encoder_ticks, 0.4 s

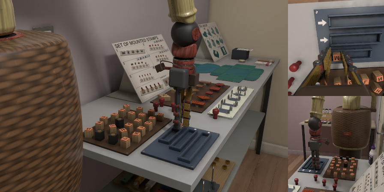R joints 14 44 34 84 1 18 73, 568 -136 35, 0 0 -100, -100 -4 0, 27. Torso joints 418. Camera -181 -488 395, 79 52 -32, 55 -84 1
2211,2551,2438,2999,2056,2251,2876,27,418

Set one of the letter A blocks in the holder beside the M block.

2200,2512,2437,3028,2056,2263,2870,27,418
